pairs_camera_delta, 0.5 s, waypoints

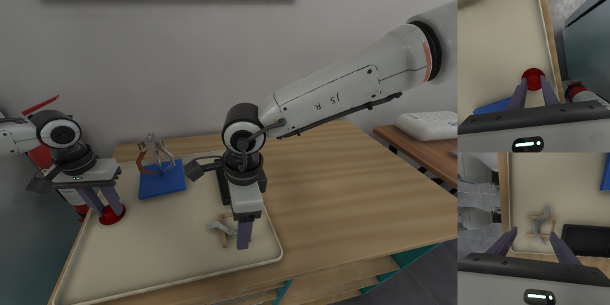R 23 166 440, 0 78 63, -12 -62 77, 88. L -325 157 513, -1 78 63, -100 5 -7, 35. Base. Camera 471, 0 -78 -63

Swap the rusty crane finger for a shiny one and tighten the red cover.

R: position x=-3 y=+22 z=+24 rotation rx=+0.4 ry=-0.4 rz=-0.5 grip=-54 | L: position x=+0 y=+0 z=+0 grip=+25 | base forward=+0 left=+0 turn_left=+0.0
